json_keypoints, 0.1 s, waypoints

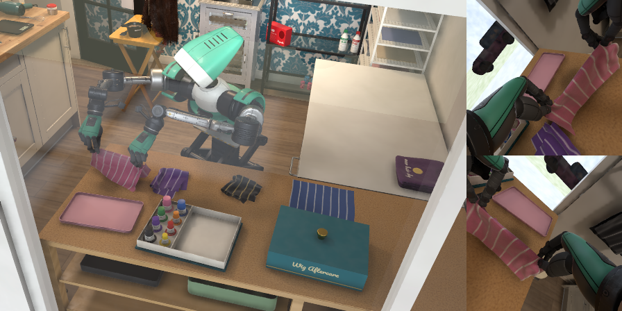R 673 -127 911, 1 0 -100, 88 47 1, 0, tips 17 43 123, 24 54 125, 6 53 124, -10 43 56, -22 42 51. L 621 62 911, 0 0 -100, -100 3 0, 0, tips 15 -38 125, 25 -49 125, 7 -51 126, -10 -43 56, -22 -42 51. Base. Camera 1556 1143 1993, -67 -46 -59, -60 79 7
{"right": {"points": [671.8, -126.8, 1030.6, 663.7, -131.2, 910.6, 681.4, -121.8, 910.7], "thumb": [16.8, 42.6, 123.2], "index": [24.4, 54.2, 125.2], "middle": [6.5, 52.6, 124.1], "ring": [-10.5, 43.2, 55.9], "little": [-22.0, 41.8, 51.1]}, "left": {"points": [622.0, 62.0, 1030.7, 611.4, 61.8, 910.7, 631.4, 61.2, 910.6], "thumb": [15.0, -38.4, 125.2], "index": [24.9, -49.3, 125.4], "middle": [7.1, -50.6, 126.0], "ring": [-10.4, -42.7, 55.9], "little": [-21.8, -41.6, 50.7]}, "base": [0.0, 0.0, 0.000]}

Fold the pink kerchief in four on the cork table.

{"right": {"points": [667.4, -145.6, 1063.9, 662.9, -150.6, 943.7, 679.6, -139.5, 944.3], "thumb": [17.3, 58.1, 116.8], "index": [21.6, 44.9, 121.2], "middle": [5.5, 46.9, 121.2], "ring": [-10.7, 43.5, 55.8], "little": [-21.4, 41.5, 51.4]}, "left": {"points": [606.6, 40.7, 1064.2, 597.4, 41.2, 944.1, 617.3, 42.3, 944.3], "thumb": [16.4, -56.0, 118.8], "index": [21.9, -41.4, 122.7], "middle": [5.9, -42.2, 122.3], "ring": [-10.6, -43.0, 55.7], "little": [-21.2, -41.2, 51.1]}, "base": [-0.1, -0.1, 0.000]}
